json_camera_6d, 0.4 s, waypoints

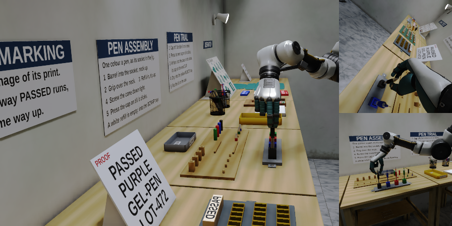R 325 29 1110, 4 98 21, -31 21 -93, 14, tips 15 32 124, 24 62 125, 7 62 125, -10 40 65, -22 40 58. Base. Camera 394, -5 -98 -20
{"arm": {"position": [0.325, 0.029, 1.110], "rotation": [0.951, 0.024, -0.308, -0.306, 0.211, -0.928], "gripper": 0.014, "thumb": [0.015, 0.032, 0.124], "index": [0.024, 0.062, 0.125], "middle": [0.007, 0.062, 0.125], "ring": [-0.010, 0.040, 0.065], "little": [-0.022, 0.040, 0.058]}, "base": [0.000, 0.000, 0.000]}

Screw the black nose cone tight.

{"arm": {"position": [0.324, 0.029, 1.110], "rotation": [0.880, -0.140, 0.454, 0.472, 0.153, -0.868], "gripper": 0.015, "thumb": [0.015, 0.032, 0.124], "index": [0.024, 0.062, 0.125], "middle": [0.007, 0.062, 0.125], "ring": [-0.010, 0.040, 0.066], "little": [-0.022, 0.040, 0.059]}, "base": [0.000, 0.000, 0.000]}
